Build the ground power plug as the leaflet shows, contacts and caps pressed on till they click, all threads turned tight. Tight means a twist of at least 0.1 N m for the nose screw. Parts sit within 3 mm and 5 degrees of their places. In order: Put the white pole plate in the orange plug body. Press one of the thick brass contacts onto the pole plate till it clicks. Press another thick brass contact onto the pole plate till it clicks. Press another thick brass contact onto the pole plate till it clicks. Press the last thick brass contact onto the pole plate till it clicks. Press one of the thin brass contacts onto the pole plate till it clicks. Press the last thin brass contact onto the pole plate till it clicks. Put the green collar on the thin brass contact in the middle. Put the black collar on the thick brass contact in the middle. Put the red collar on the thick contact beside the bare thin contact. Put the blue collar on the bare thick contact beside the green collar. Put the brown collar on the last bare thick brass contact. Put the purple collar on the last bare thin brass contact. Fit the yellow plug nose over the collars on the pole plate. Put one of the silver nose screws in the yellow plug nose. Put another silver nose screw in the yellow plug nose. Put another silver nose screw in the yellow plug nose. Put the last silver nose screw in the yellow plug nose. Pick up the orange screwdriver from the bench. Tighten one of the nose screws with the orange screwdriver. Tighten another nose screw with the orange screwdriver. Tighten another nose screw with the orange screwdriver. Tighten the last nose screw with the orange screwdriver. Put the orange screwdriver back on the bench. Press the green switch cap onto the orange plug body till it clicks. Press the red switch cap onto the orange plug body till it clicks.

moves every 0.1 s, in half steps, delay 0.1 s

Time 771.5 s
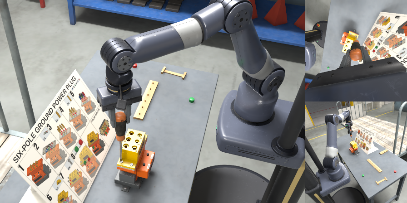C542 R486697434501600499414500449031e559628476

R498504499500420500500
R500510500500468500500
R504510501500534500500
R506510502500590500500
R507510500500616500500
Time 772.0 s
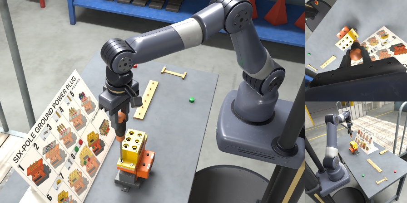C542 R486697434500600500431500428031e559628476

R505510504498622499500
R504510501498620499500
R504510501498620499500
R504510498500622500500
R502510497500622500500
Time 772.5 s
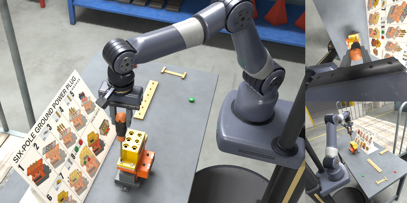C542 R487698434500600500405500530031e560627476

R502510497500622500500
R500510497500622500500
R500510497500622500500
R498510499500620500500
R500510500499622502500
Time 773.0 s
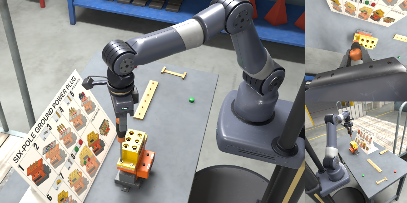C542 R488698432501600500486500599031e559628475

R499510502499624502500
R497510500500622500500
R497510500500620500500
R498510503500622500500
R498510503500622500500
